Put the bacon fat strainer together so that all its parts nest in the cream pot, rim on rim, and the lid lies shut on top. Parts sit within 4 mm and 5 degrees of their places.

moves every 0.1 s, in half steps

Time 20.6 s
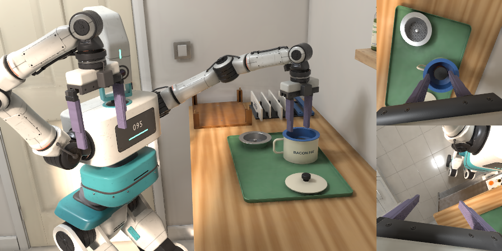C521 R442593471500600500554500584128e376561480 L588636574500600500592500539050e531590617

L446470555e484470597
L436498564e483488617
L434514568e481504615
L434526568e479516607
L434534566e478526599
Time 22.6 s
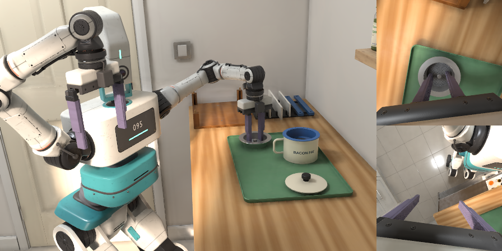C521 R442593471500600500554500584128e376561480 L556662607500600500592500539036e519605671

hold
L500500500500500500475
L500500500
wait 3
L502472498
L504440494e501470486
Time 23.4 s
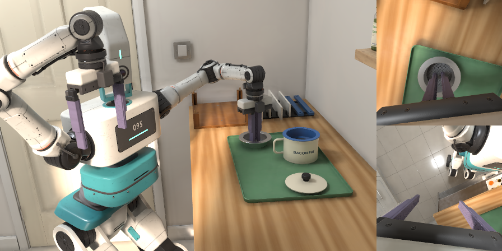C521 R442593471500600500554500584128e376561480 L556660607500600500592500539013e519605671

L513420483e504454472
L524414473e511448457
L536420462e516446441
L547430451
L556444441
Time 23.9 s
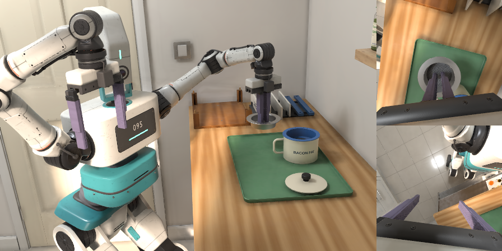C521 R442593471500600500554500584128e376561480 L564639598499600500592501539013e523591657

L560458438
L564474434
L568486432e519484393
L568498432
L566508434
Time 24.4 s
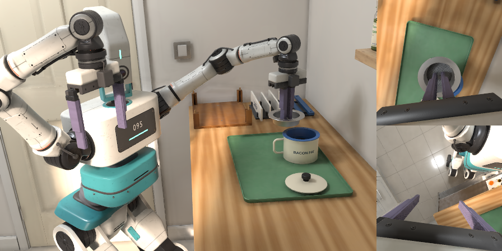C521 R442593471500600500554500584128e376561480 L582632580499600500592501539013e529586627

L553522447
L538528464
L523520483
hold
hold
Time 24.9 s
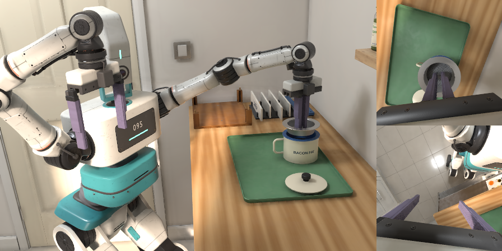C521 R442593471500600500554500584128e376561480 L591637571500600500592500539013e531591610

hold
hold
L502514502
L504530502
L504538502
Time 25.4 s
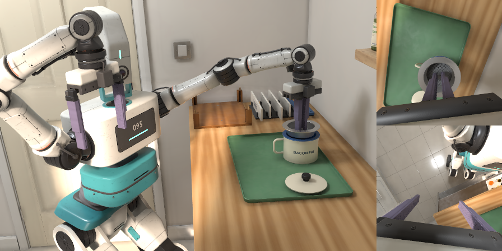C521 R442593471500600500554500584128e376561480 L591639571500600500592500539013e532592613

L502534500
L500524500
L500516500500500500517
L500508500
hold
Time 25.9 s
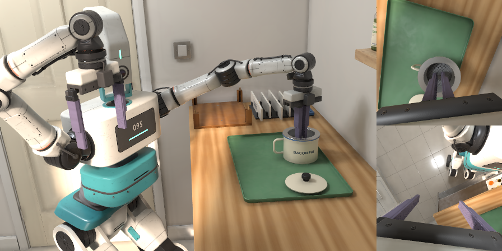C521 R442593471500600500554500584128e376561480 L591646571500600500592500539021e533594616

hold
hold
hold
L500468498
L499440488498500498532e484476469
L489442453492500495500e482474463
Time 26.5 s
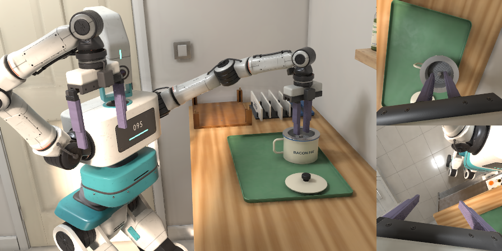C521 R442593471500600500554500584128e376561480 L591639570501600499592500539030e531592612

L483460419486500495500e482486461
L482484401482500493500e490494471
L481502395481500491500e497496484
L479514392480500493500e497502490
L481522395480500493500
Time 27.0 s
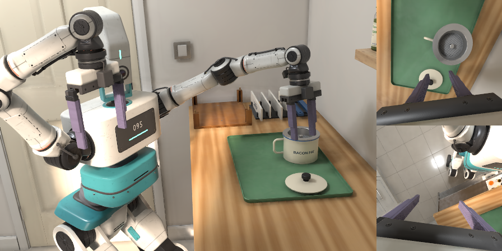C521 R442593471500600500554500584128e376561480 L586635544507598484592500540062e529590605

L482534399480500493500
L484542409480500493500
L488548433484500493500
L493544459488500495500
L497528482
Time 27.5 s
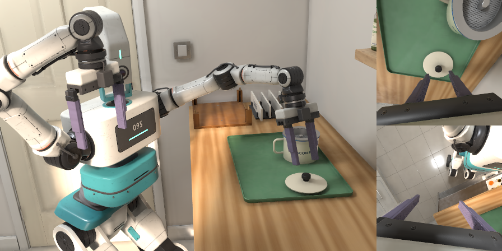C521 R442593471500600500554500584128e376561480 L582647523513594470592500540062e531594604

hold
hold
hold
hold
hold
L502526500e502502506
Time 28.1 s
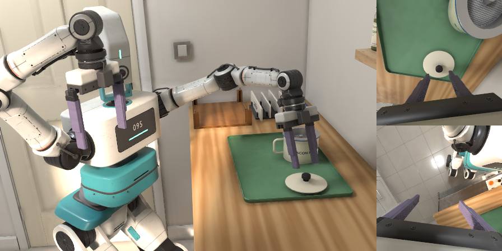C521 R442593471500600500554500584128e376561480 L582648522513594469592500539062e531595605

L502548500
L502548500
L500534500500500500460
L498520500500502500460
L500510500500500500460
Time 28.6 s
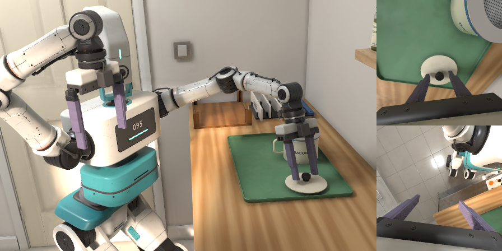C521 R442593471500600500554500584128e376561480 L582658522513594469592500539049e533598606

L500504500500500500460
L500502500500500500461
hold
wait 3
L500470502
L502438504
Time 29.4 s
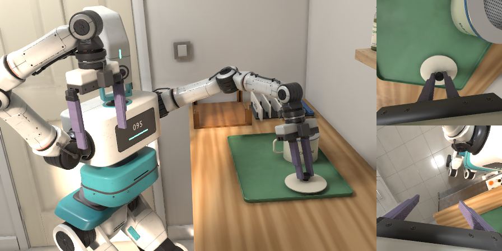C521 R442593471500600500554500584128e376561480 L583657522513594469592500539027e533598606

L503414514e484466497
L504410528e484462507
L509414549e488466525
L512428565e495472540
L515446579e498478556
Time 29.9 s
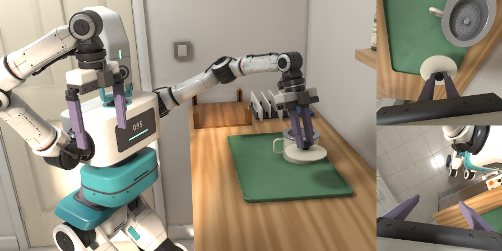C521 R442593471500600500554500584128e376561480 L584634533513594468592500539027e530589611

L516460587e498486566
L516476593e500494570
L518488597e499504576
L518500599e499508576
L518508593e497512572
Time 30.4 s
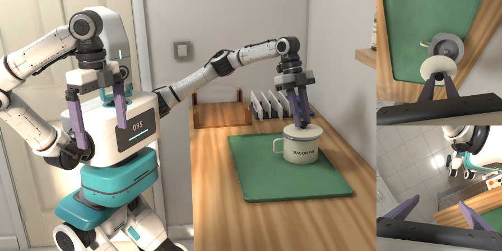C521 R442593471500600500554500584128e376561480 L589628559514594468592500539027e530588631

L513516575e496516560
L509520555e497514544
L506514528
hold
hold
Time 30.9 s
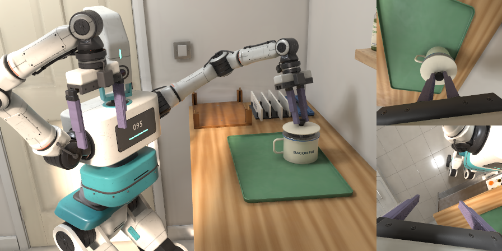C521 R442593471500600500554500584128e376561480 L591632571513594468592500539027e529591641

hold
L500512502
L500524502
L500522500
L500514500500500500523
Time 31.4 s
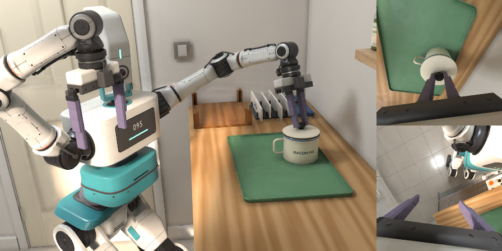C521 R442593471500600500554500584128e376561480 L591636571513594469592500539027e530592642

L500508500
L500502500
hold
hold
hold
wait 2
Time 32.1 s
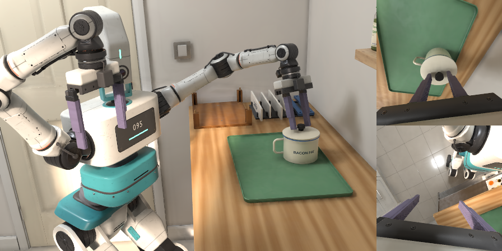C521 R442593471500600500554500584128e376561480 L591636571513594469592500539050e530593643

L498466502
L492432503500500500540
L480412505500500500540e483462485
L469408512500500500540
L461424516500500500540
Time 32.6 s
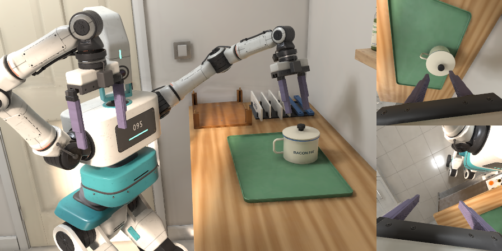C521 R442593471500600500554500584128e376561480 L587619573513594468592500539075e527585640

L461448516500500500525
L477474509
hold
L500502500
L500502500
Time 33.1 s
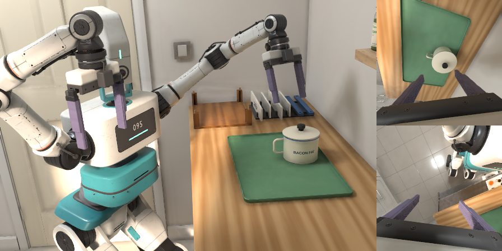C521 R442593471500600500554500584128e376561480 L582611575514594468592500540100e525583642

hold
hold
hold
L500500500
hold
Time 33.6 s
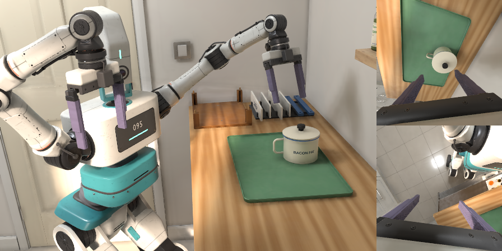C521 R442593471500600500554500584128e376561480 L582612575513594468592500539100e525583642

hold
hold
hold
hold
hold
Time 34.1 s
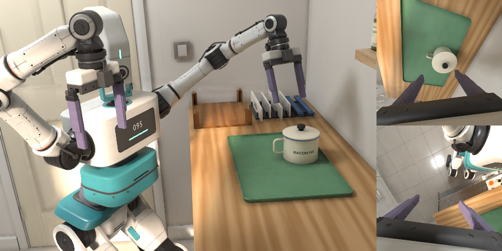C521 R442593471500600500554500584128e376561480 L582612575513594468592500539100e525583642

done
